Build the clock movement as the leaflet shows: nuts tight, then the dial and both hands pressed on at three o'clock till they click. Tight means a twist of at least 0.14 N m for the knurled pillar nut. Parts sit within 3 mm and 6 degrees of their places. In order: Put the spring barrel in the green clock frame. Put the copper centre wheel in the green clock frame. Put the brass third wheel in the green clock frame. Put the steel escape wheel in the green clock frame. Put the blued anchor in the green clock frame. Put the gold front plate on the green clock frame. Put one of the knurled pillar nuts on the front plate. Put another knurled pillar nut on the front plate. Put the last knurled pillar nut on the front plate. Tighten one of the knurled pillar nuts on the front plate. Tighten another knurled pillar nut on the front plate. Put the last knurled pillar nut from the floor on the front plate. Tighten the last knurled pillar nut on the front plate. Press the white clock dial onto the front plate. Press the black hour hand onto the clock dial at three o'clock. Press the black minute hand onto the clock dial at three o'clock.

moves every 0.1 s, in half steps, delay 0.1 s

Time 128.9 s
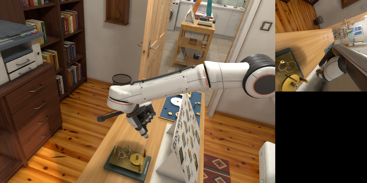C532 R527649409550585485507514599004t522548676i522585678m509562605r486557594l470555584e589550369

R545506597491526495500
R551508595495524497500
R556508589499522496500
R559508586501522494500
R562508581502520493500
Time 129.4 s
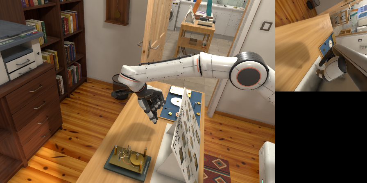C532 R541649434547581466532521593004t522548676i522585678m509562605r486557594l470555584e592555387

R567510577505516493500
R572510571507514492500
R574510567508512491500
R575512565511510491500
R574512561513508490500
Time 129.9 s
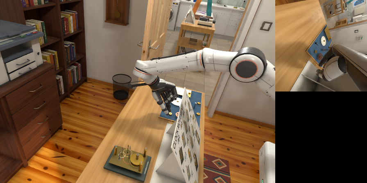C532 R561651453545580461548515587004t522548676i522585678m509562605r486557594l470555584e598554398

R575514558513508487500
R570516552511508488500
R552516540508504491500
R535516528507502492500
R514512512
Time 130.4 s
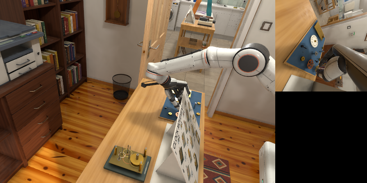C532 R581654468549580465555503583004t522548676i522585678m509562605r486557594l470555584e604552405

R501506504
hold
hold
hold
hold
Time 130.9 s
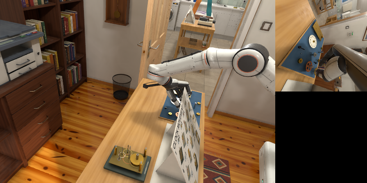C532 R584655469550579466555501583004t522548676i522585678m509562605r486557594l470555584e604553406

R497518502502500499500t500496501i500503500
R497532505t499495501i499505500
R497538505
R498538504t500497500
R498534501
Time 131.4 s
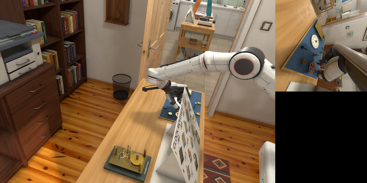C532 R584661470551579466556500583010t521544677i522589678m509562606r486557594l470555584e603557406

R497526502
R497516502
hold
hold
hold
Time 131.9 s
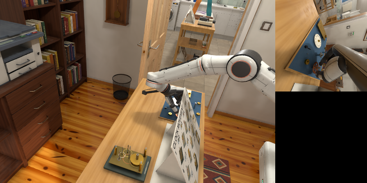C532 R584665470551579466555500583012t521542677i522589678m509562606r486557594l470555584e602559407

Rt500507500i501495500
hold
Ri501495500
Rt500505500i500495500
Rt500505500i500495500
Rt500505500i500495500
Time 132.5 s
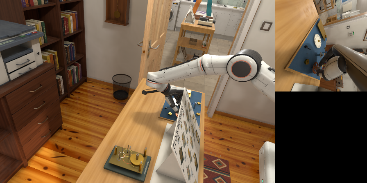C532 R584665470551579466555500583002t521550677i523583678m509562606r486557594l470555584e602559407

Rt500503500i501494500
Rt501504499i501496499m500500499r500500499
Rt501508497i501493497m500500496r500500496l500500497
Rt501512496i501491496m500499495l501500496
Rt501511496m500500495r500500496
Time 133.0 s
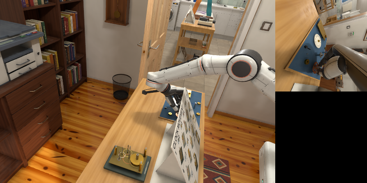C532 R584665470551579466555500583000t521552677i523580679m509562604r486557593l470556584e602559407

Ri502489497m500500495r499500496l501501496
Rm500500495r499500496
Rt501510497m500500496r500500496l501501497
Rm500500496r500501496l500501497
R496494501m500500496r500501496l500501497
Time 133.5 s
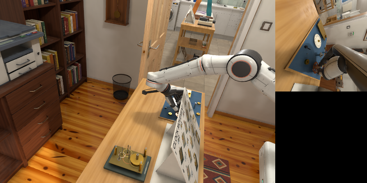C532 R584665470551579466555500583000t521553676i523580679m509562596r486557586l470557578e602559407

R496482501
R496472501m500500496r500501497l500501497
R497470502
R497476502m500501497r499502498l500501498
R498490501
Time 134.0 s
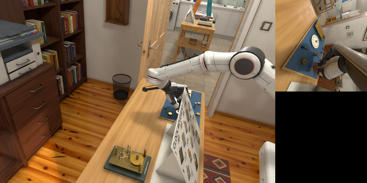C532 R584659470551579467555500583000t521553676i523580679m509562591r486558581l469558573e603556406

Rm500502499r499502498l500501499
hold
hold
hold
R480498491500494497500
R460492478502488499500
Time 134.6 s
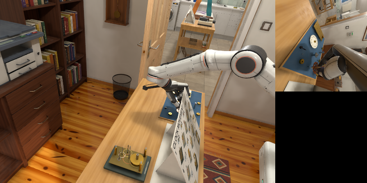C532 R584658470551579466555500583000t521553676i523580679m509564589r485560579l469560572e604555406

R434484463500484500500
R417478451500478500500
R408476443500476500500
R410476441500476500500
R410476439497474500500
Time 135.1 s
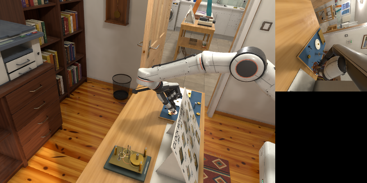C532 R567652459556579476540499591000t521553676i523580679m509564589r485560579l469560572e597554396

R413476436497474500500
R416476434498474501500
R417476431498474501500
R420476426500474500500
R426476423500472500500
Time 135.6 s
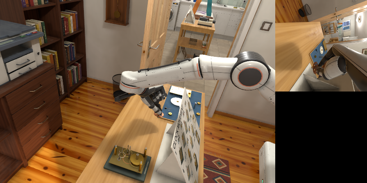C532 R544645442561579490516500599000t521553676i523580679m509564589r485560579l469560572e591554383

R431476420498472501500
R434476417498474501500
R439478411498472501500
R445478408498472501500
R449478407498472501500
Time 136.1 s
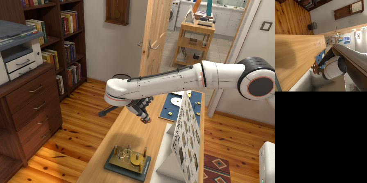C532 R525637419561579507489499599000t521553676i523580679m509564589r485560579l469560572e588552368

R452478405498472501500
R457482404498472501500
R459488407497474500500
R468498421497478500500
R475508443498484501500
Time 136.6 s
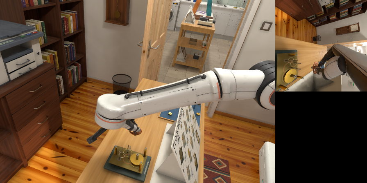C532 R512631393557579523463500593000t521553676i523580679m509564589r485560579l469560572e588549353

R486518473498492501500
R495524494t502510497r500501500
R498520504
hold
hold
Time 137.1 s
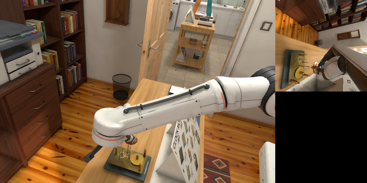C532 R509635385555579527455500589000t522553676i523580679m509564589r486561580l469560572e588550349

R498502504
hold
hold
hold
R499508498505494503500
R500512497512490506500
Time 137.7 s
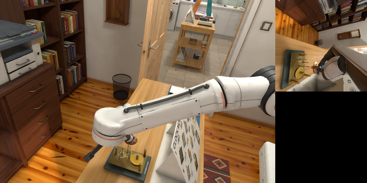C532 R509635385555579527456500590000t522553676i523580679m509564589r486561580l469560572e588550349

R500514497
R496514501504498502500
R497516505
R497516502
R498514501
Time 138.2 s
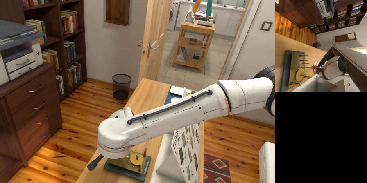C532 R509638385551579534452493587000t522553676i523580679m509564589r486561580l469560572e589549347

R498512501
R497508502
R497506502
hold
hold
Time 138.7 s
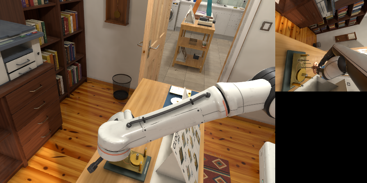C532 R509640385551579534452493587000t522553676i523580679m509564589r486561580l469560572e588550347

hold
R500520503498500501500
R500536503
R498544504498500501500
R498542504
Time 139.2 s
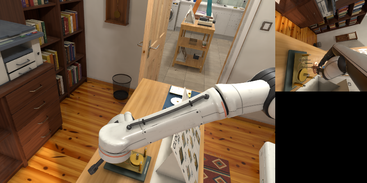C532 R509644385551579534452494587000t522553676i523580679m509564589r486561580l469560572e588551347

R500540503500500503500
R500542503498500504500
R498544504
R498540504500500503500
R497530502500500503500
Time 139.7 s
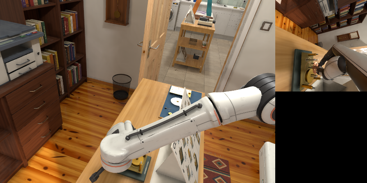C532 R510655385550580533452494587000t522553677i523579678m509564589r486561580l469560572e586555347

R497518502
R497508502
hold
hold
Rt501505499i501495498
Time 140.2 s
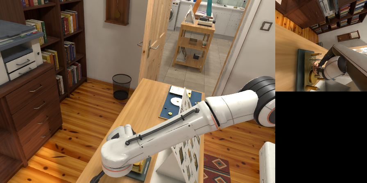C532 R510659385548581533452493587000t522553677i523579678m509564589r486561580l469560572e585557347

Rt500501500i501500500
Rt500499500i500501500
Rt500499499i499502500
Rt500498499i499503500
Rt500498500i499504500
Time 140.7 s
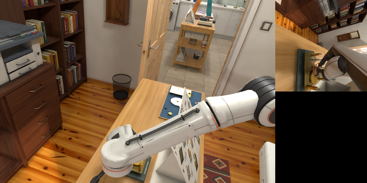C532 R510659385548581533452493587000t522550677i523579678m509564589r486561580l469560572e585556347

Rt501497500i500506500
Rt501499500i500507500
Ri499507501
Ri499507502
Ri499507502
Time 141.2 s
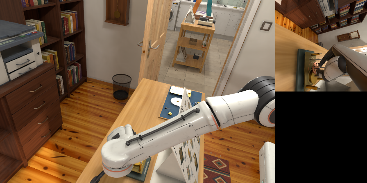C532 R510659385548581533452493587004t522548676i523582677m509564590r486561580l469560572e585556347

Rr501500500l499500500
R497490502
R497464502
R497442502r499500500l501500500
R500438503t499500500i500499500m500498504r499499502l501500502
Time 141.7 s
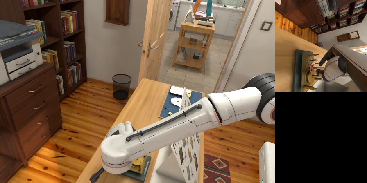C532 R509653385548581533452493587006t522548676i522588679m509564589r487561580l467560572e586554347

R501432504i500497499m500499505r500495505l502497505
R504420505497504500500m500498511r500497509l502497509
R511408507497512502500m500501507r500499505l501498505
R521404514497520505500m500500504r500500503
R533406519496528508500m499500503r500500503l500500502
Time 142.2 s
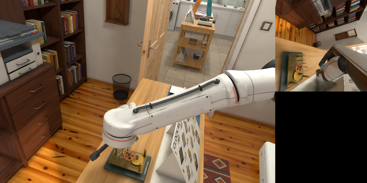C532 R512631386548583529457493590004t522548676i522585678m509563599r486558588l469557580e592543348

R546408525496536511500m499500503
R552418527494542512500r500500503
R555430528496546514500m500500503r500500503l500500502
R558442531498548514500r500500503l501500502
R559450529500548513500m500500502
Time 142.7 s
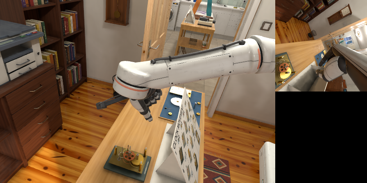C532 R525608391542590509493493600004t522548676i522585678m509562603r486557592l469556582e602530354

R559458529499548511500m500500502l501499502
R558466531500546510500
R558472531503546510500
R558474531505548509500
R558478531503550507500
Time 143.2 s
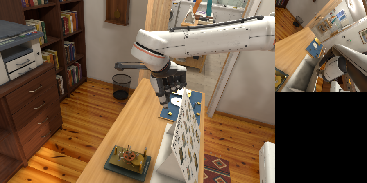C532 R541597397529596494538495592004t522548676i522585678m509562606r486557593l470555585e612521360

R555482530504548505500
R555486533504548505500
R553490534505548503500
R552492536504550502500
R549494535503548500500
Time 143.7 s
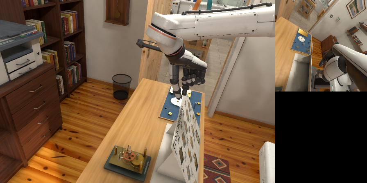C532 R556591405516598488575496565004t522548676i522585678m509562606r486557593l470555585e620516365

R547498537502548499500
R547500537500550500500
R546502538499550498500
R542504540498548497500
R539508543496548498500
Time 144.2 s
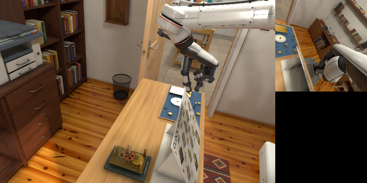C532 R570590413507598483597497524004t522548676i522585678m509562606r486557593l470555585e624514372

R539512543494548499500
R539512543493550498500
R537514543492548499500
R536518545490546503500
R533520545488546504500
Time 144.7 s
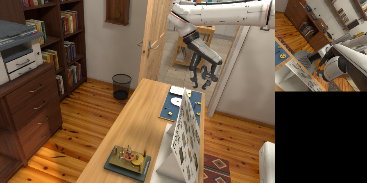C532 R580592424497597476597498478004t522548676i522585678m509562606r486557593l470555585e627516382

R532520543488546504500
R531522545488546504500
R531526545488546507500
R529530546489544512500
R528534544490544513500
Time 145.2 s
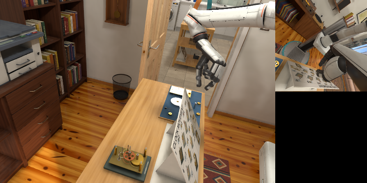C532 R589598435479593470578498438004t522548676i522585678m509562606r486557593l470555585e633518394

R528538544488544514500
R527542543490544516500
R527548543491544517500
R525552541494544518500
R525560541495544519500
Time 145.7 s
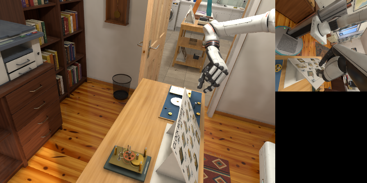C532 R595609447454585475545498411004t522548676i522585678m509562606r486557593l470555585e643520403

R523570538496544521500
R523586538499544521500
R520596535501540520500
R517602528501534517500
R513606520503526513500
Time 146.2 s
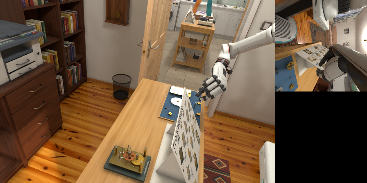C532 R600630458433574494507498400004t522548676i522585678m509562606r486557593l470555585e653524412

R508608514505520509500
R505592509505512506500
R501572502
R500546500503502500500
R497522500
